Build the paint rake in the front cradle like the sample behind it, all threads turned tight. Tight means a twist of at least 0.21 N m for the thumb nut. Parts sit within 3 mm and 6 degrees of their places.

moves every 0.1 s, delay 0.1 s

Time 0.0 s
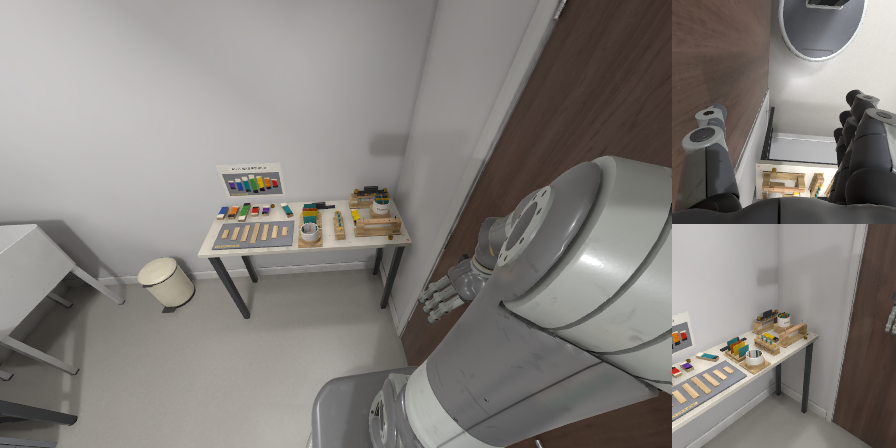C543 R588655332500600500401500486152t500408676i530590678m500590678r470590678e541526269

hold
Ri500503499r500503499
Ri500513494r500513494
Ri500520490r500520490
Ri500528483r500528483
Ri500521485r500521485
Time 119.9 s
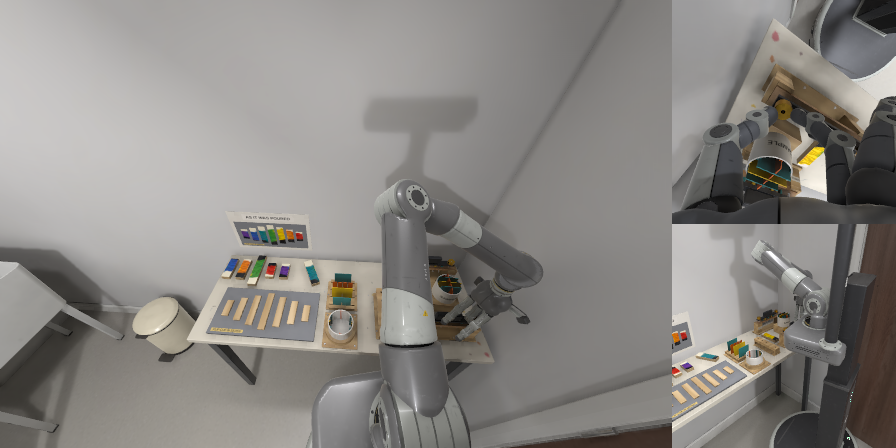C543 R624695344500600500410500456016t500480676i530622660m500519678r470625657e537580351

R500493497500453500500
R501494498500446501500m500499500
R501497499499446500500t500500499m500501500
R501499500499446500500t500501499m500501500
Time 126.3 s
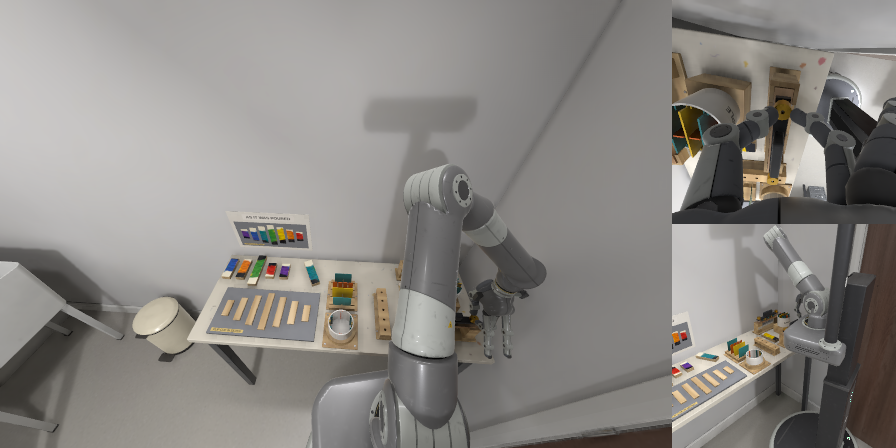C543 R625695343500600500492500400015t500480675i530625657m500519678r470625657e549564339

R499503500499556500500t500498501
R499502500499556500500
R500500500500548500500
R500497500500509500500t500498501
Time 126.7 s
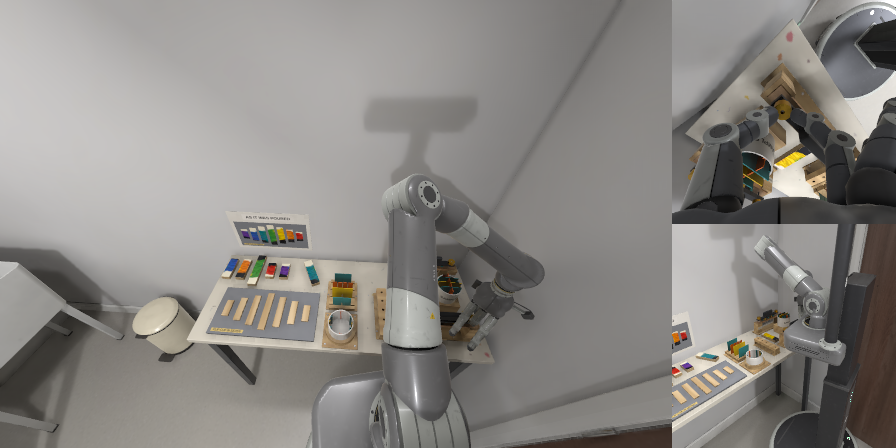C543 R624695343500600500417500444016t500480676i530625657m500519678r470625657e539576349

R501494499499468500500t500498501
R502494498500450500500
R501497499500447500500t500501500
R500499500500446500500t500501500
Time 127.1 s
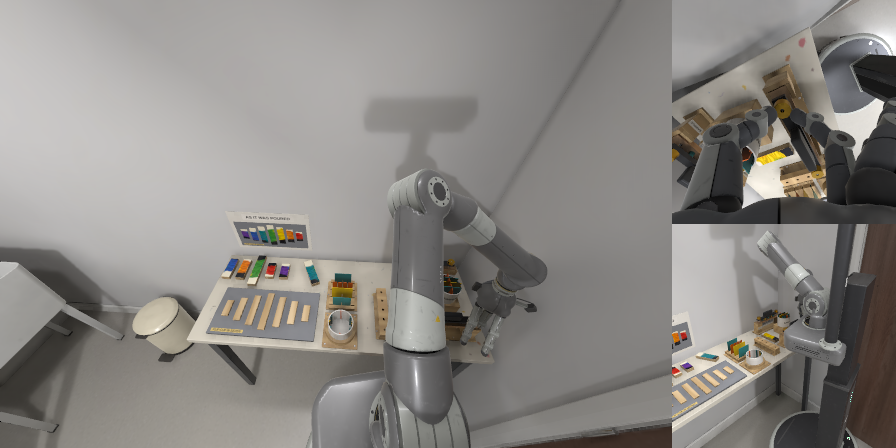C543 R625693342500600500467500406017t500478676i530625657m500519678r470625657e544567342

R501501501500446500500
R501504500500446500500
R501507500500454500500
R500506500500493500500
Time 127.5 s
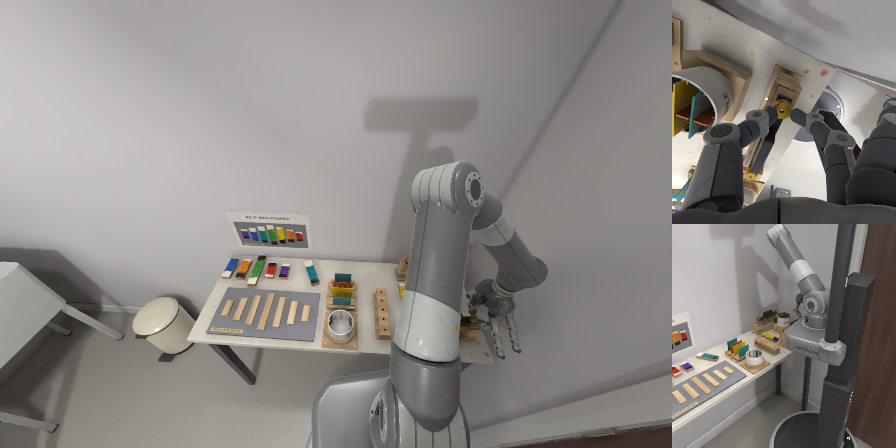C543 R625695343500600500538500407016t500479676i530625657m500519678r470625657e551560336

R499504500500534500500
R498504500500552500500
R499504500499556500500t500499500
R500504499499557500500
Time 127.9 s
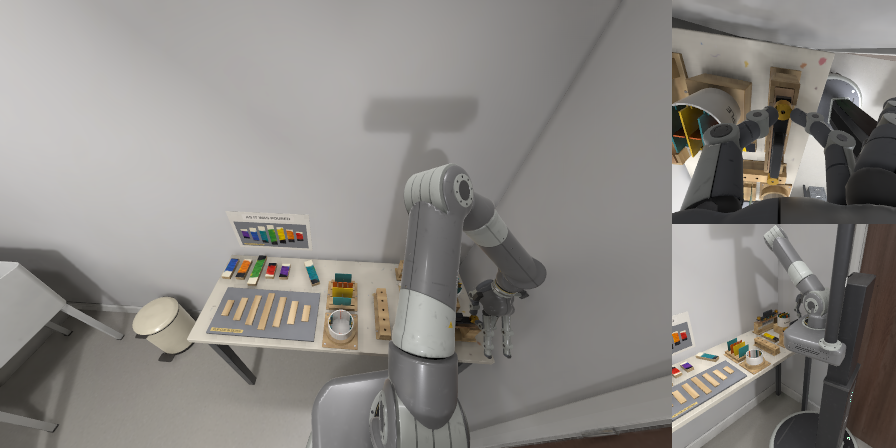C543 R625696343500600500481500402015t500480676i530625657m500519678r470625657e547566342

R499503500500556500500
R499502500500555500500
R500500500499548500500
R500496500499509500500
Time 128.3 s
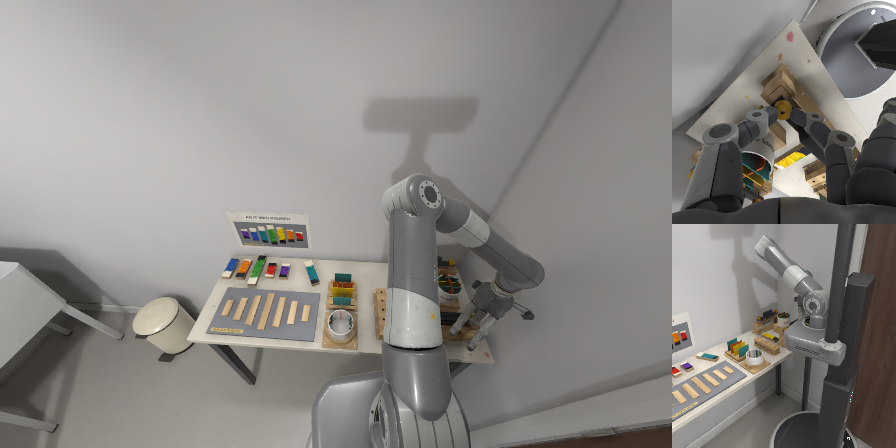C543 R624695343500600500417500444016t500479675i530625657m500519678r470625657e539577349

R501494499500468500500t500499501
R502494498500450500500
R501497499500446500500
R500500501500446500500t500501500
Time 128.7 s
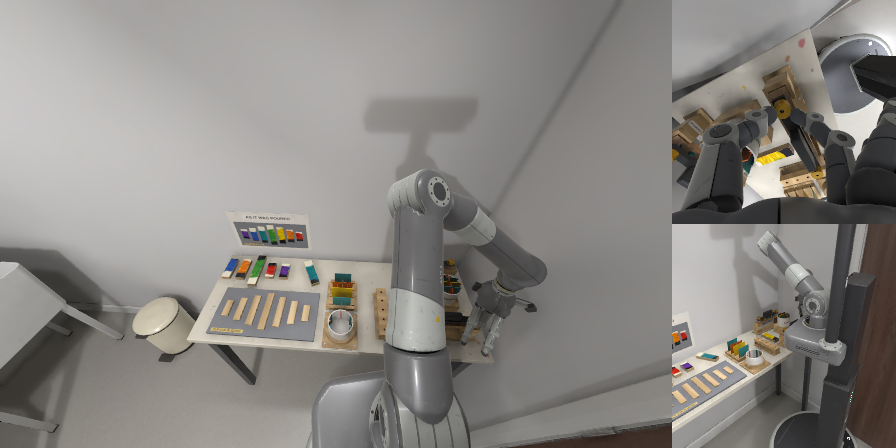C543 R625693343500600500467500406017t500478676i530625657m500519678r470625657e544567342

R501501500500446500500
R501503500500447500500
R501506500500454500500
R500507500500493500500
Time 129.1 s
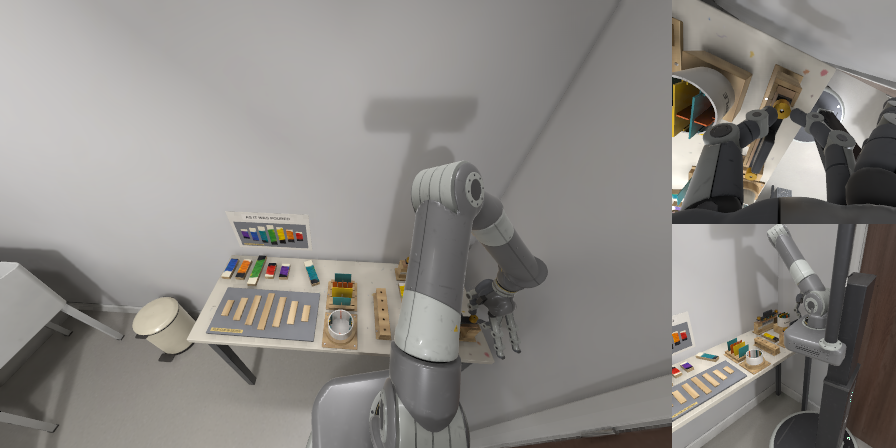C543 R625695343500600500537500407016t500479676i530625657m500519678r470625657e551560336

R499505500500534500500
R498504500499552500500
R499504500499556500500
R500504500500556500500t500499500
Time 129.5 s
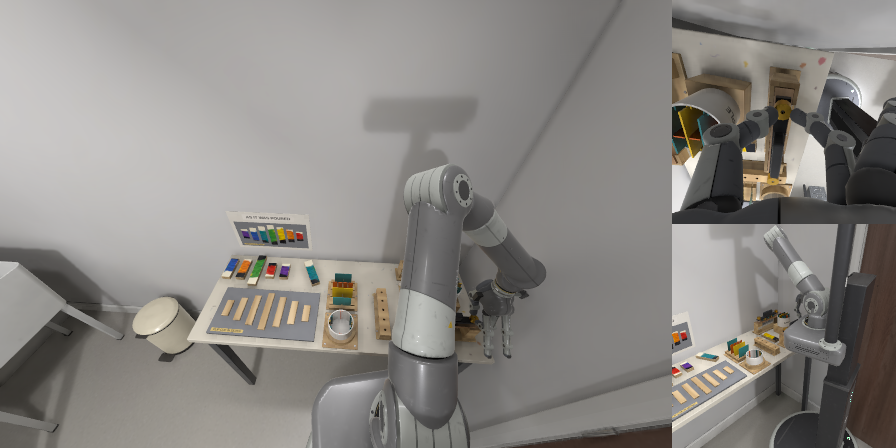C543 R625696343500600500492500400015t500480676i530625657m500519678r470625657e549564339

R499503500500556500500
R499503500499556500500
R500503500499552500500
R500503500500532500500t500499501
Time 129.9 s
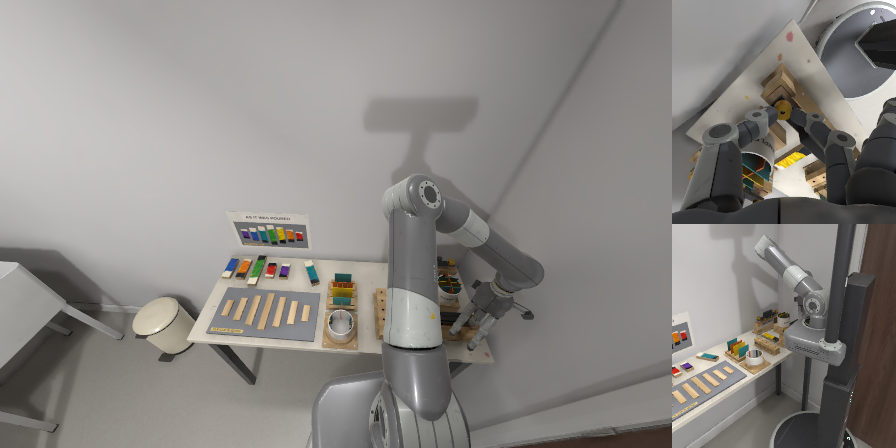C543 R624696343500600500421500439016t500480675i530625657m500519678r470625657e541574347

R500503499500511500500
Rt500498502
hold
R500502500499497500500
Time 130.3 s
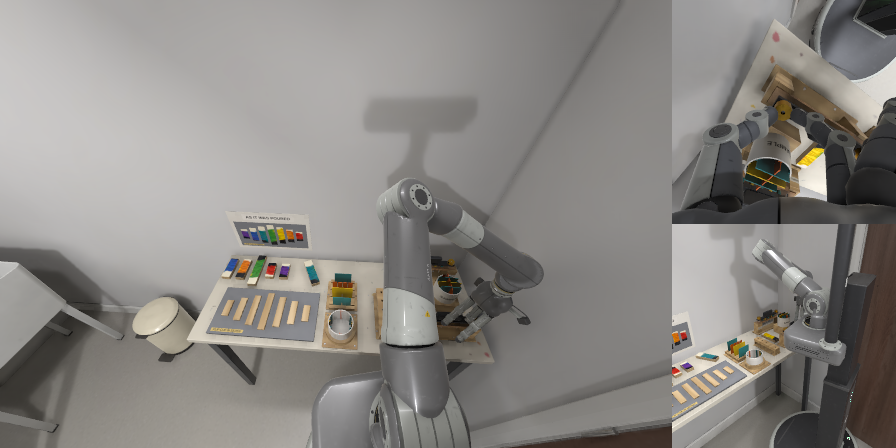C543 R624696343500600500411501455016t500480676i530625657m500519678r470625657e538578350

R500497499499478500500
R500493499500457501500m500498500
R501494499500448501500m500499500
R502497499500446500500t500501500
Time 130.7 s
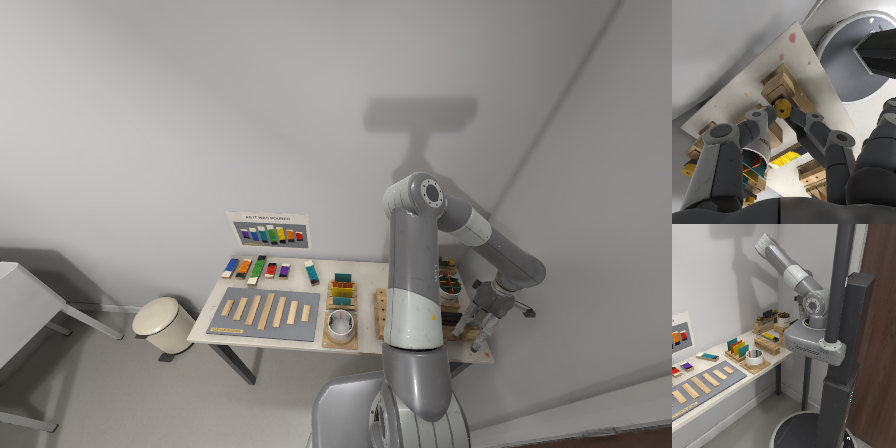C543 R624694343500600500440500420017t500478677i530625657m500518678r470625657e541573346

R501499500500447500500t500501499
R501500501500447500500m500501500
R501504500500446500500
R501507500500454500500
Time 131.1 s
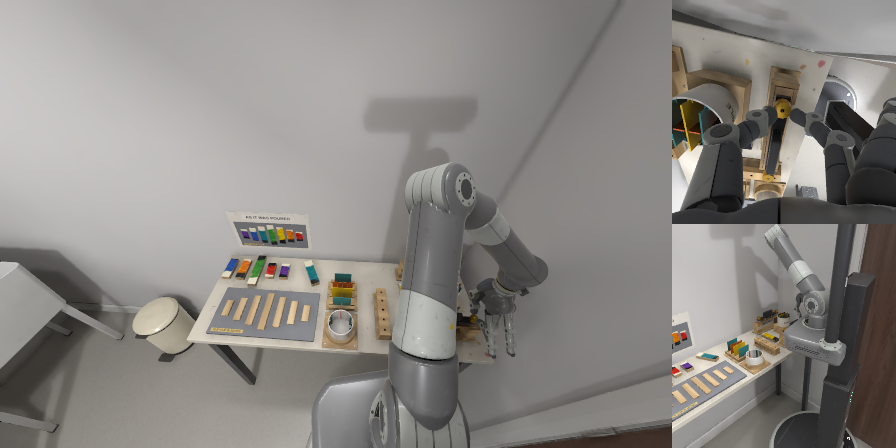C543 R625694343500600500519500402016t500479676i530625657m500518678r470625657e549562338

R500506500500493500500
R499504500500534500500
R498504500500552500500
R499503500500556500500
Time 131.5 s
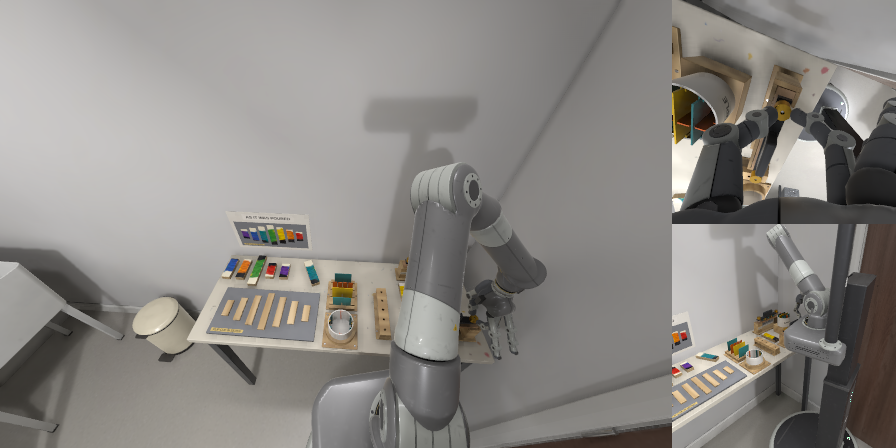C543 R625696343500600500513500401016t500480675i530625657m500519678r470625657e551561337

R500503500499556500500m500499500
R499503500499556500500
R499501500500556500500t500499501
R500500500500548500500
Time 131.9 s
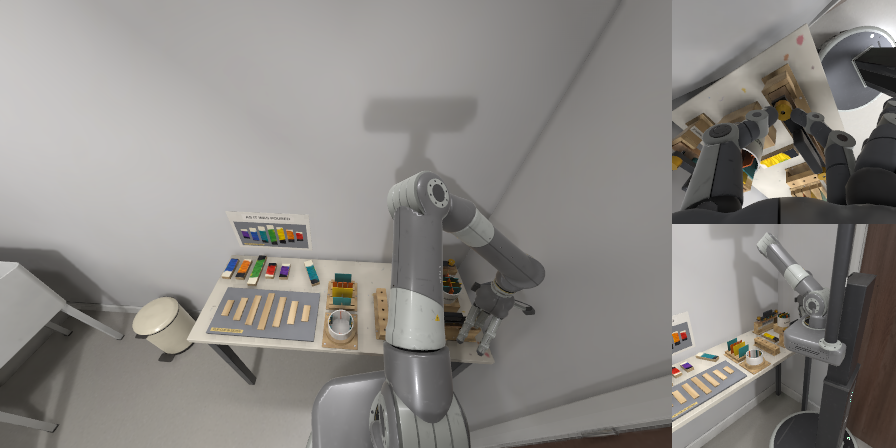C543 R625696343500600500434500424016t500480675i530625657m500519678r470625657e543571346

R500496500499509500500
R500493499499468500500m500498499
R501495498500450500500m500499499
R502498499500446500500
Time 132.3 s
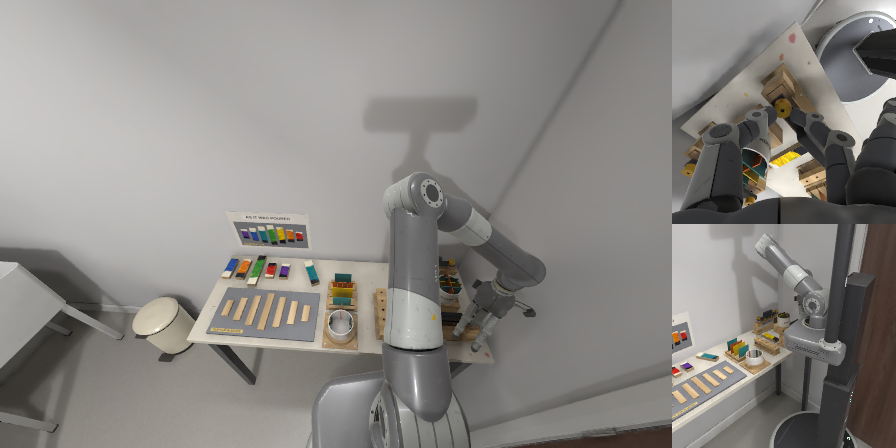C543 R625694342500600500439500421016t500479676i530625657m500518678r470625657e541572346

R501499501500446500500
R501500501500447500500m500501501
R501504500500446500500
R501507500500454500500
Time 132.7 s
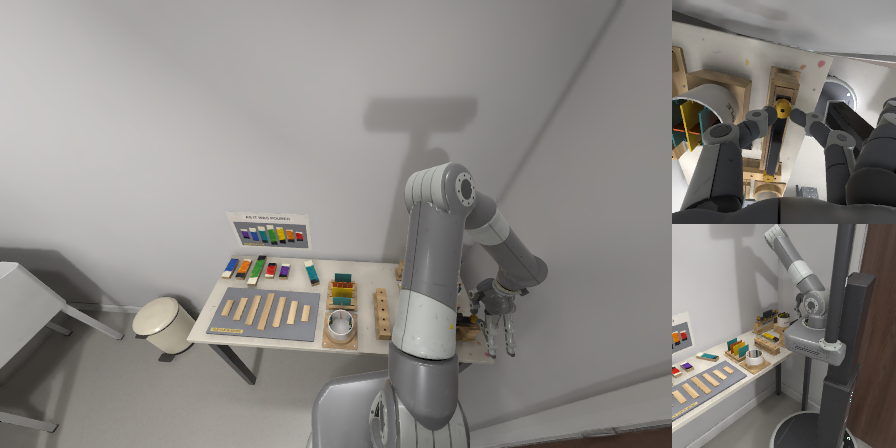C543 R625694343500600500519500402016t500479676i530625657m500518678r470625657e549562338

R500506500500493500500
R499504500500534500500
R498504500500552500500
R499504500500556500500
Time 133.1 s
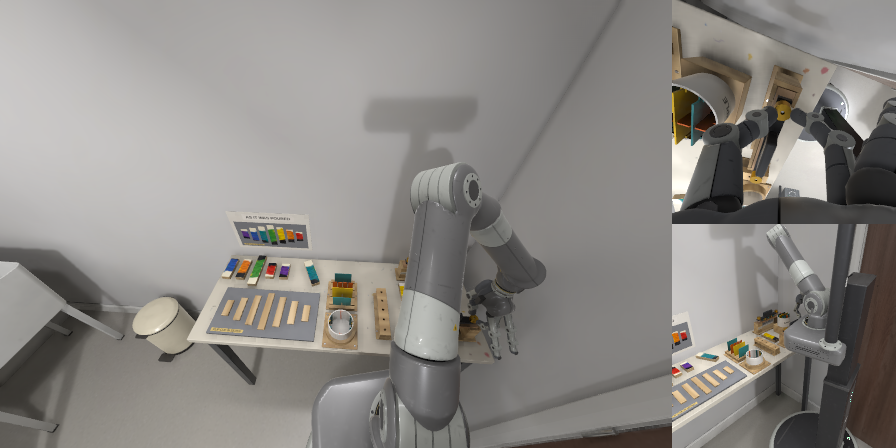C543 R625696343500600500502500400017t500479676i530625657m500519679r470625657e549564339

R499503499500556500500m500499499
R499503500499556500500
R499502500499556500500
R500500500500548500500
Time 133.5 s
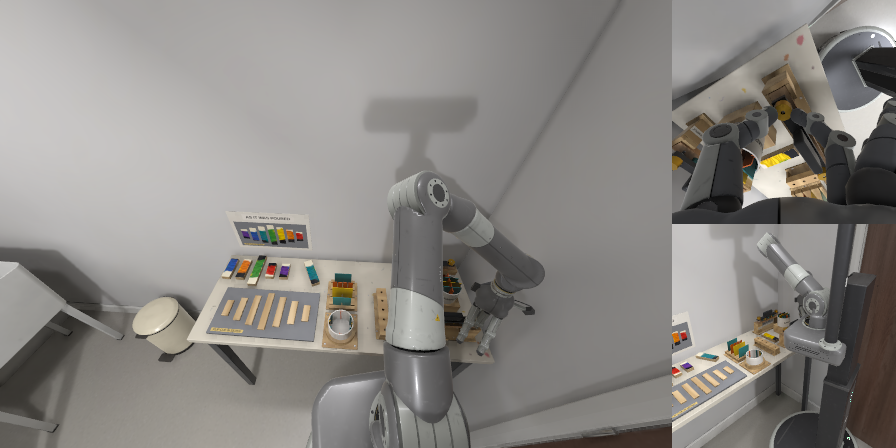C543 R625696343500600500434500425017t500479676i530625657m500519678r470625657e543571346

R500496500500509500500
R500493499500468500500m500499500
R501494498500450500500
R501498499500446500500
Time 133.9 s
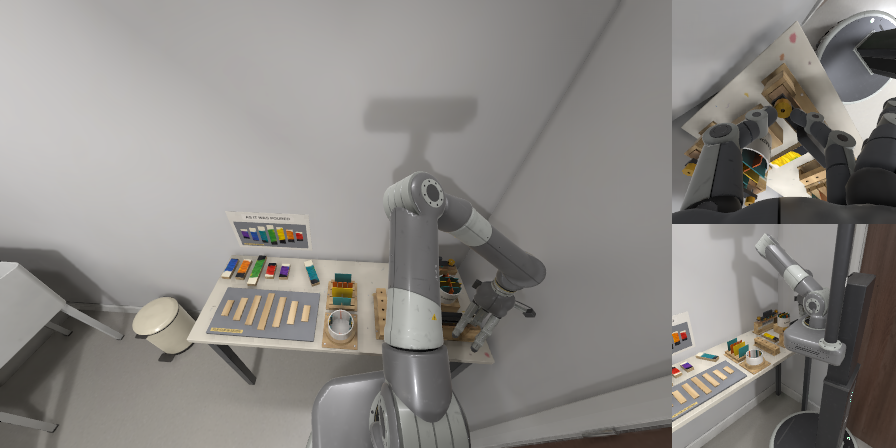C543 R625694343500600500439500421016t500479676i530625657m500518678r470625657e541572346

R501500500500446500500
R501500500500446500500
R501503500500447500500
R501507501500454500500
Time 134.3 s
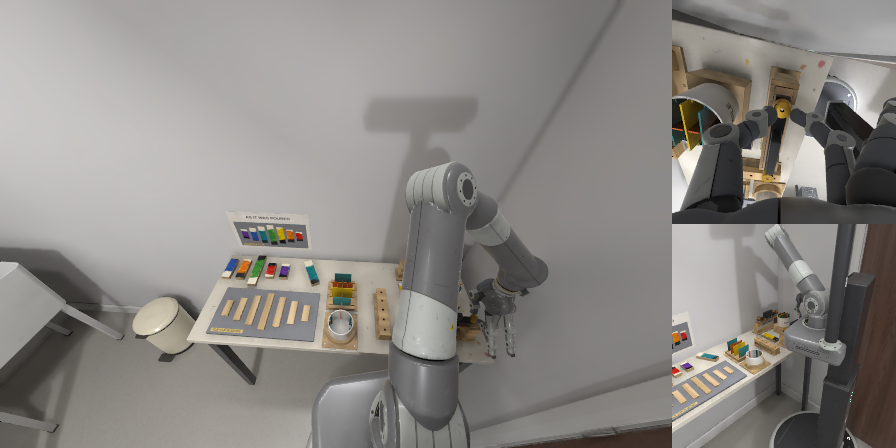C543 R625694343500600500519500402016t500479676i530625657m500518678r470625657e549562338

R500507501500493500500
R499504500500534500500
R498504499499552500500
R499504500499556500500
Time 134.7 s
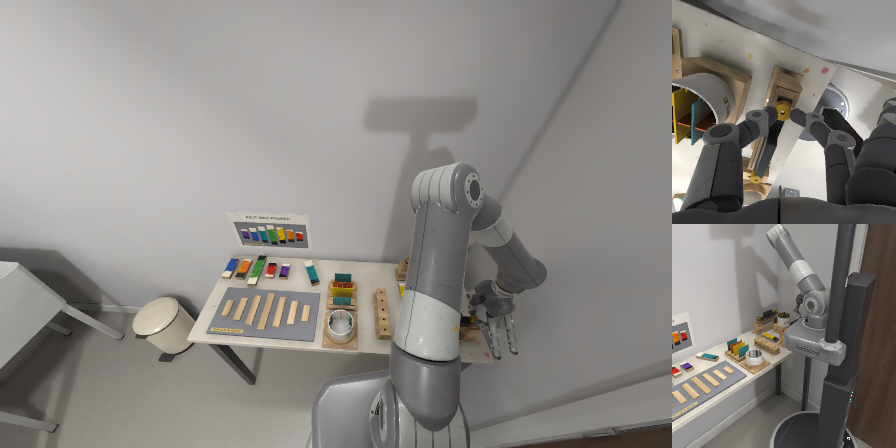C543 R625696343500600500513500401016t500479676i530625657m500518678r470625657e551561337

R500503500500556500500
R499503500500556500500
R499503500499556500500
R500503500499552500500
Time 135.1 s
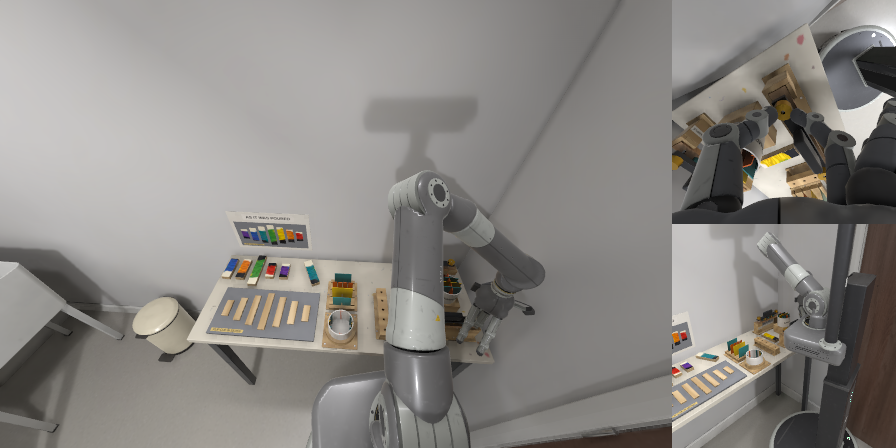C543 R625696343500600501434500425016t500479676i530625657m500519678r470625657e543571345

R500503500500532500500
R500503500500511500500
hold
hold
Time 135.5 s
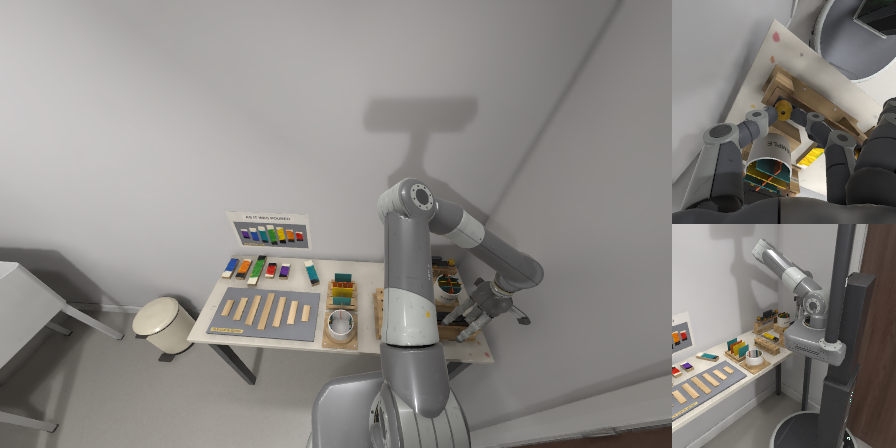C543 R625696343500600500411500455017t500479676i530625657m500519678r470625657e539578350

R500497499499478500500m500499500
R500493498499455500500
R501494499500447501500
R501497500500446501500
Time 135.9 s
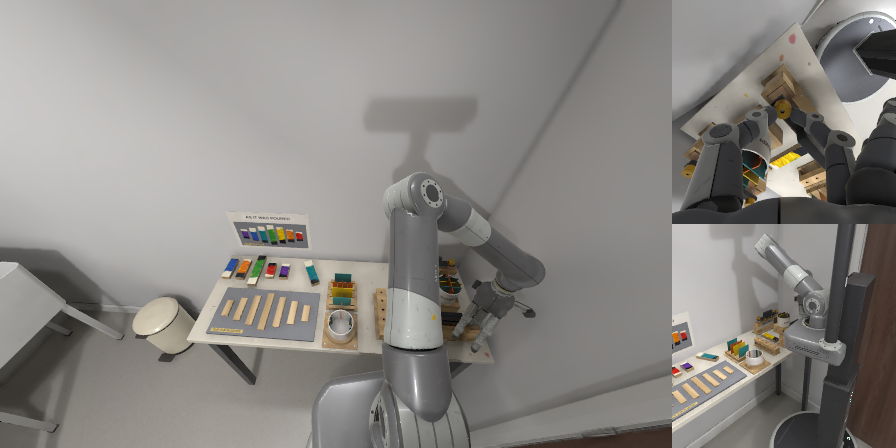C543 R625694342500600500439500420016t500479676i530625657m500518678r470625657e541573347

R501499500500446500500
R501500500500447500500
R501503500500447500500
R501507500500454500500
